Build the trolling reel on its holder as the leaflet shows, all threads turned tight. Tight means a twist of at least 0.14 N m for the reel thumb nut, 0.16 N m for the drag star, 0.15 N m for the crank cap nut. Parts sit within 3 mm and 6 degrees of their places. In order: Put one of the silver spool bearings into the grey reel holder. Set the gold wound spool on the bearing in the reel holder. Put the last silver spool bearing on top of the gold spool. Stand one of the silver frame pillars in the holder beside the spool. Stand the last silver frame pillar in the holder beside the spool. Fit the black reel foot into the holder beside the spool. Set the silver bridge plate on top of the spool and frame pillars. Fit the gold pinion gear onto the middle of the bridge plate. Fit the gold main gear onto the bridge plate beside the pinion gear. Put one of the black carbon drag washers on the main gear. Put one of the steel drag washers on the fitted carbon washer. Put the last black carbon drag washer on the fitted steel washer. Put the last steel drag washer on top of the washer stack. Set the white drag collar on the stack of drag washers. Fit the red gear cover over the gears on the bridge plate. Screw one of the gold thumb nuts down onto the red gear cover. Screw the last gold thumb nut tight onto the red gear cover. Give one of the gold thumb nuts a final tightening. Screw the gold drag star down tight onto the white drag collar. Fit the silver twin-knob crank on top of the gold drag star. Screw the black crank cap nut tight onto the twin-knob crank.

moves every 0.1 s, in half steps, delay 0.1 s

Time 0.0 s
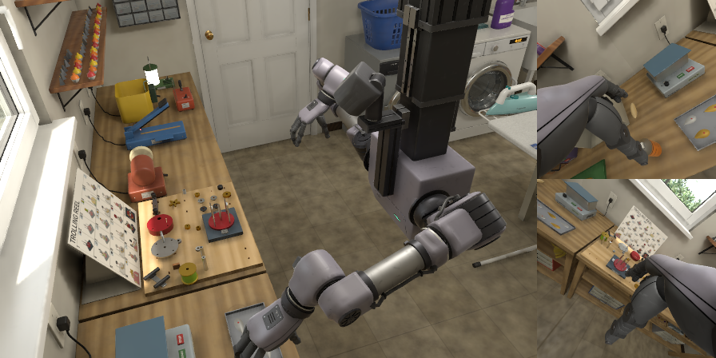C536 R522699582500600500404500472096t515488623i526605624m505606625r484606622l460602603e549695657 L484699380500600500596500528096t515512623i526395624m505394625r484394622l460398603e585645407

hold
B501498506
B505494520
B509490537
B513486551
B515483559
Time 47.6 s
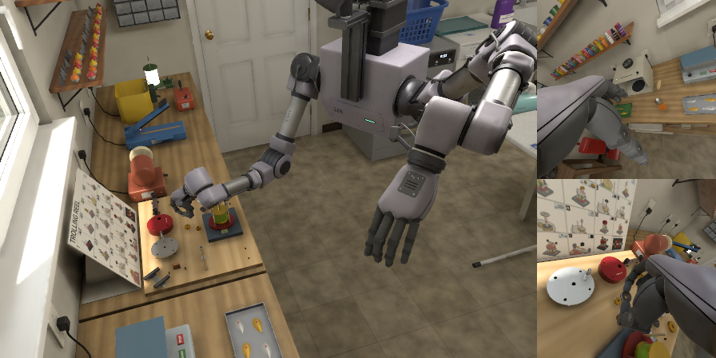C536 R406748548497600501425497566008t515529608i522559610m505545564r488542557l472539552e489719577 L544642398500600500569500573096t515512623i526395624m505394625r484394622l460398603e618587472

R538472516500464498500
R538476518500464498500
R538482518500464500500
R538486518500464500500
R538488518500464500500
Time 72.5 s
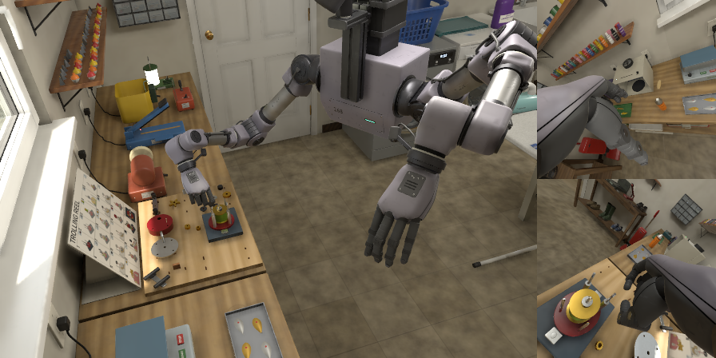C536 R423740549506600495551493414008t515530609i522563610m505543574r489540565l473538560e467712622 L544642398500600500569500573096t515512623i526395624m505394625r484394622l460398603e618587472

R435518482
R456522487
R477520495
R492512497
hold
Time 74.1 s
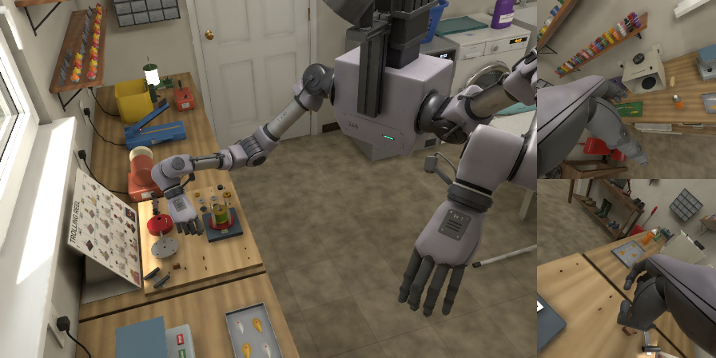C536 R419745516505600495551493415008t515530609i522563610m505543574r489540566l473538560e470708578 L554642369500600500569500573096t515512623i526395624m505394625r484394622l460398603e627587444

B506511501
hold
hold
hold
hold
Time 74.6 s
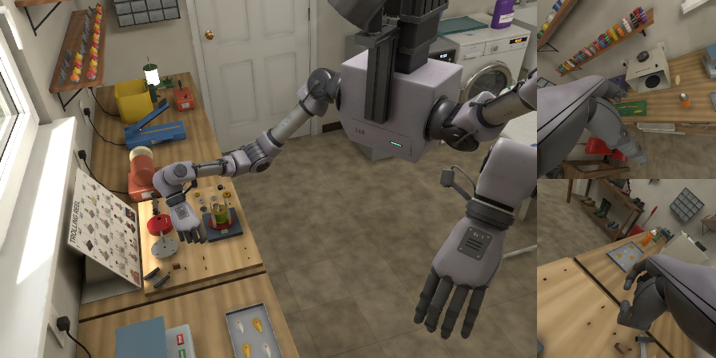C536 R422745509505600496552494415008t515530609i522563610m505543574r489540566l473538560e472708571 L557642362500600500569500573096t515512623i526395624m505394625r484394622l460398603e630587437

hold
R498500500500506500500
R496502498502512498500
R492504497502520498500
R490506497502526496500
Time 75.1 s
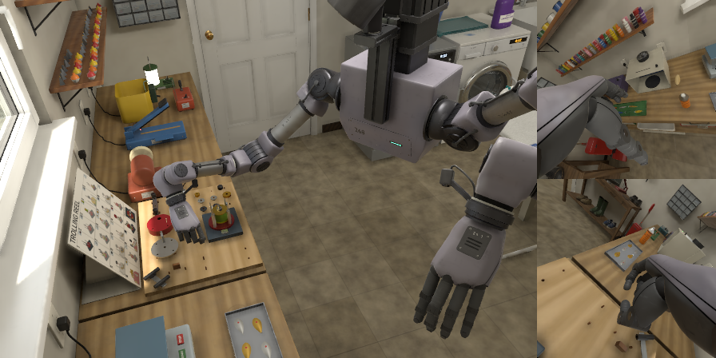C536 R421745509506600496548494412008t515530609i522563610m505543574r489540566l473538560e473708571 L557642362500600500569500573096t515512623i526395624m505394625r484394622l460398603e630587437

R488506497503530496500
R486506498503534496500
R485506496503536496500
R486508498503536494500
R485508496501536494500
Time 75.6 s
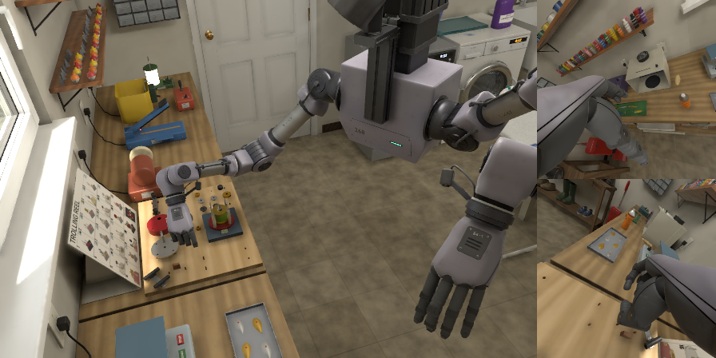C536 R418746508509600497520495402008t515530609i522563610m505543574r489540566l473538560e474709574 L557642362500600500569500573096t515512623i526395624m505394625r484394622l460398603e630587437

R485506496502536496500
R485506496502536496500
R487508495499536494500
R486508498499536494500
R486506498499536494500
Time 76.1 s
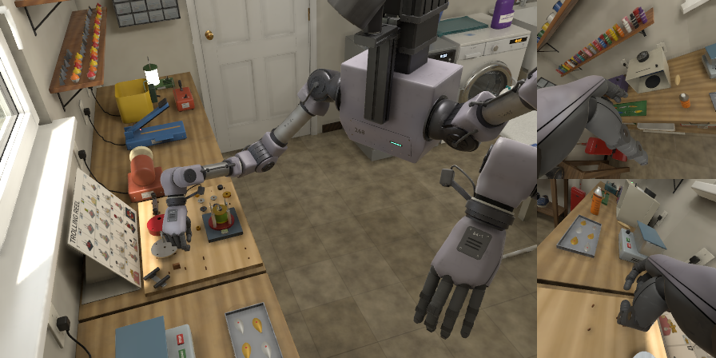C536 R414748507513599494486496401008t515530609i522563610m505543574r489540566l473538560e477712577 L557642362500600500569500573096t515512623i526395624m505394625r484394622l460398603e630587437

R488506497499534494500
R486506498499534494500
R486508498500536496500
R486508498500536496500
R488508497497536494500
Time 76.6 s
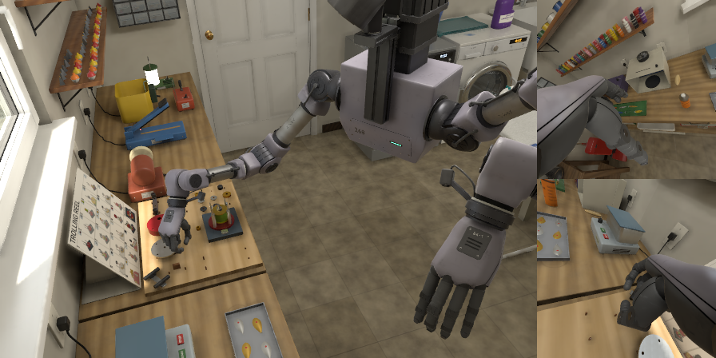C536 R410750506516598489453497412008t515530609i522563610m505543574r489540566l473538560e480714577 L557642362500600500569500573096t515512623i526395624m505394625r484394622l460398603e630587437

R486506498497536494500
R488506497497536494500
R488508497498536496500
R488508497498534496500
R488506497496534497500
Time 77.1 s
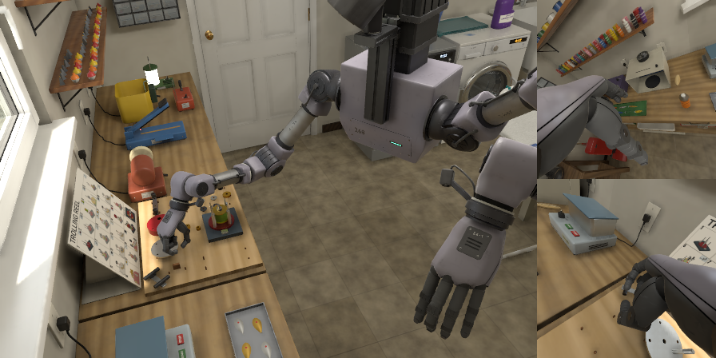C536 R407752505516597480426499433008t515530609i522563610m505543574r489540566l473538560e484717576 L557642362500600500569500573096t515512623i526395624m505394625r484394622l460398603e630587437

R486506498496536497500
R488508497496536497500
R488508497496536497500
R488508497496536497500
R488506497496536497500
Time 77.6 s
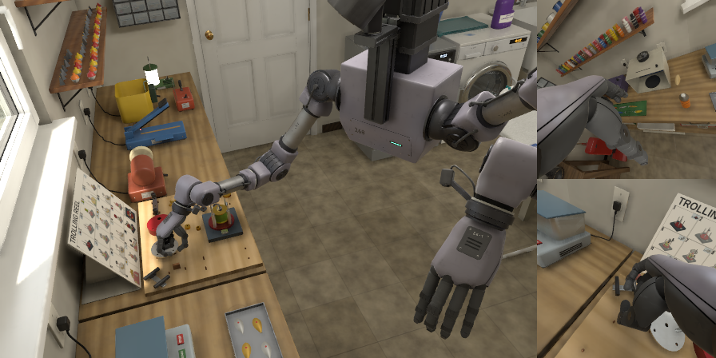C536 R403754504512595471408500461008t515530609i522563610m505543574r489540566l473538560e487720572 L557642362500600500569500573096t515512623i526395624m505394625r484394622l460398603e630587437

R488506497496536497500
R488506497494536499500
R488508497494536499500
R490508497494536499500
R489506495494536499500
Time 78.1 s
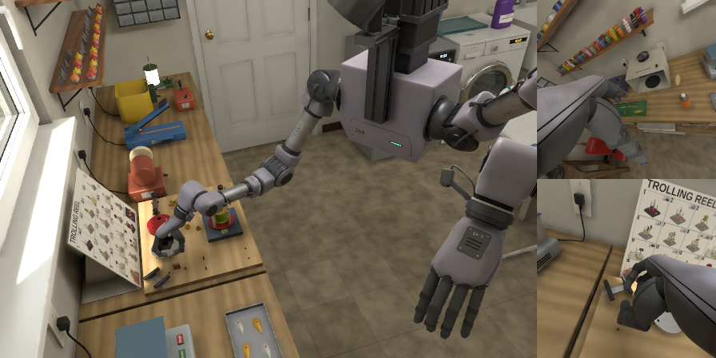C536 R399756504503593463400502495008t515530609i522563610m505543574r489540566l473538560e491721567 L557642362500600500569500573096t515512623i526395624m505394625r484394622l460398603e630587437

R488508497494536501500
R488508497496534500500
R490508497496536500500
R489506495494536501500
R489508495494536501500
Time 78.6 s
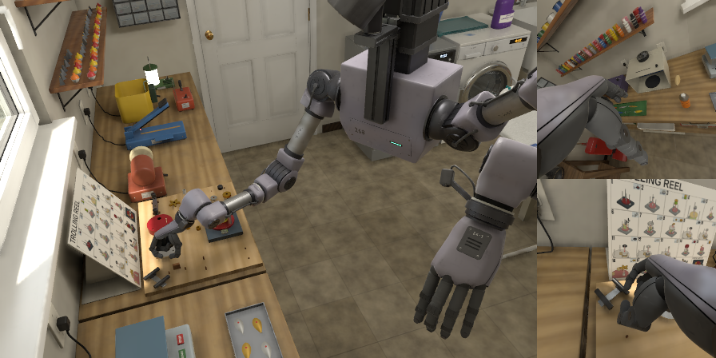C536 R395757503491591459404502528008t515530609i522563610m505543574r489540566l473538560e493721559 L557642362500600500569500573096t515512623i526395624m505394625r484394622l460398603e630587437

R489506495494536503500
R489508495494536503500
R489508495494536503500
R488506497494534503500
R490506497494530503500
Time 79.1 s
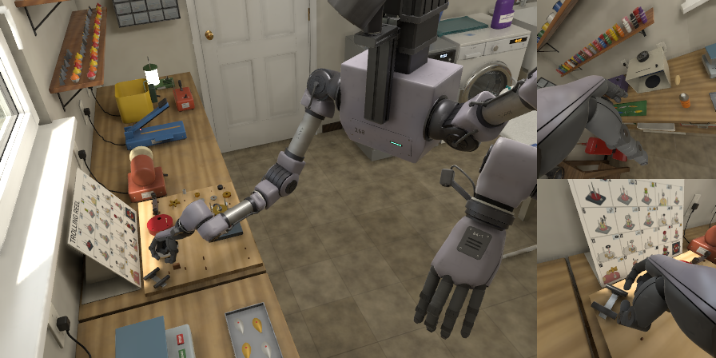C536 R392759502475588460419504558008t515530609i522563610m505543574r489540566l473538560e493719550 L557642362500600500569500573096t515512623i526395624m505394625r484394622l460398603e630587437

R494504497496522502500
R496502498498516502500
R498502500500510500500
hold
hold
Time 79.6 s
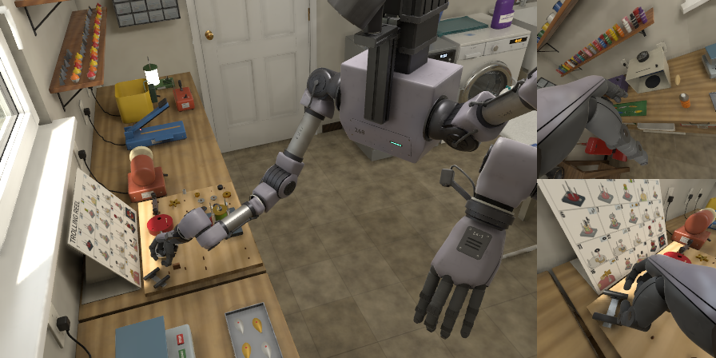C536 R390760501466587463432504573008t515530609i522563610m505543574r489540566l473538560e492717545 L557642362500600500569500573096t515512623i526395624m505394625r484394622l460398603e630587437

hold
hold
Rt500497503i500504505
Rt499486512i501517514
Rt500470515i503531515
Rt500464510i502531508
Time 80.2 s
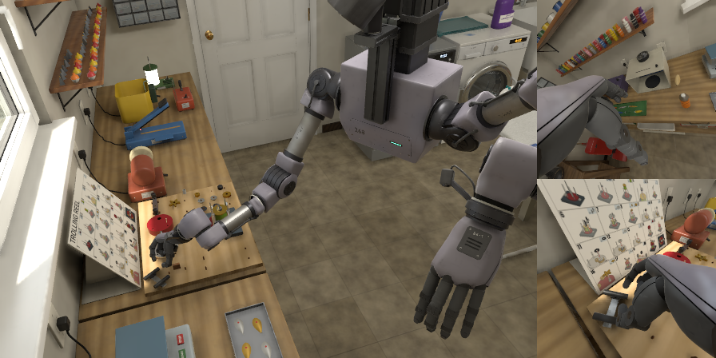C536 R390760501466587463432504573024t514521618i523576622m505543574r489540566l473538560e492717545 L557642362500600500569500573096t515512623i526395624m505394625r484394622l460398603e630587437

Rt501474502i502522500
Rt501487499
Rt500495499
hold
R500502498t500501500i500498500
R500510500t500505501i500495500
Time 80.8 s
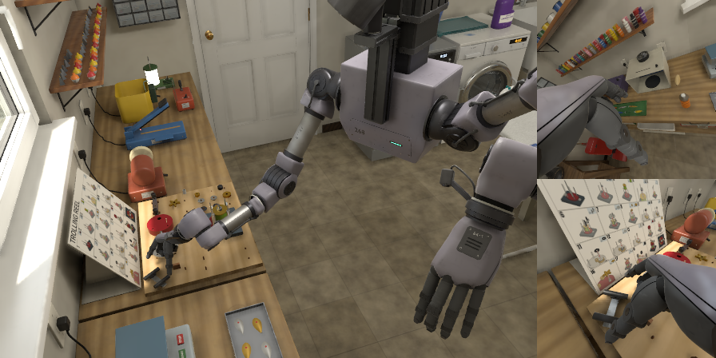C536 R390760501466587463432504573071t515488623i526604625m505543574r489540566l473538560e492717545 L557642362500600500569500573096t515512623i526395624m505394625r484394622l460398603e630587437

R498518500t500508501i499492500
R498530500t500508501i500495499
R498534500t500506500i500499498
R500534500t500504500i500501499
R500530500t500504500i500496500
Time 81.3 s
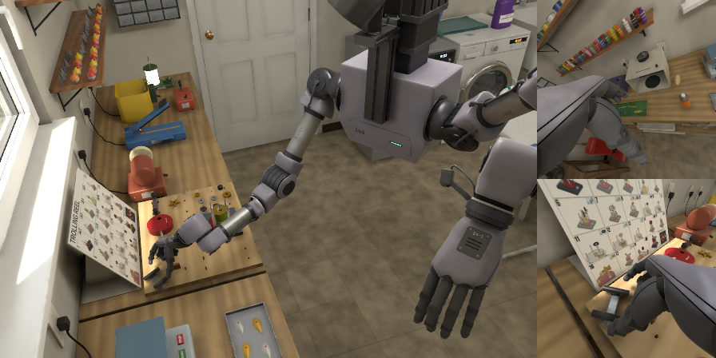C536 R389766501466587463432504573056t515498624i525593626m505543574r489540566l473538560e491716544 L557642362500600500569500573096t515512623i526395624m505394625r484394622l460398603e630587437

R500524500t500501500i500499500
R502516500
R500508500
hold
hold
